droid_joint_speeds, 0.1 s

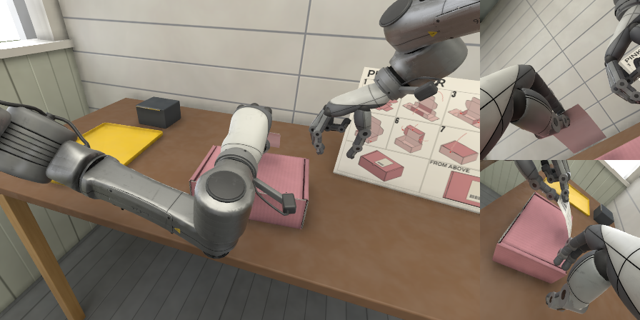R joints 74 59 -86 85 128 -51 -68, 659 -247 142, 0 0 -100, 1 100 0, 46, tips 13 20 134, 25 81 136, 7 82 135, -11 44 72. L joints 42 5 -84 82 -56 -99 99, 589 -100 183, 87 14 -47, -46 -8 -88, 0, tips 18 -45 133, 18 -57 135, 7 -48 68, -11 -46 60. Torso joints 800. Base. Camera 122 -234 411, 79 31 -52, 38 -92 3

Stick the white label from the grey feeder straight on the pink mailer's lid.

[0.00, 0.00, 0.00, 0.00, 0.00, 0.00, 0.00, 0.56, 0.000, 0.000, 0.000, 0.000, 0.000, 0.000, 0.000, 0.000, 0.000, 0.000, 0.000, 0.000, -0.01, 0.01, 0.00, 0.01, -0.01, 0.00, 0.00, 1.00, 0.000, 0.000, 0.000, 0.000, 0.000, 0.000, 0.000, 0.000, 0.000, 0.000, 0.000, 0.000, 0.000, 0.000, 0.000, 0.00]
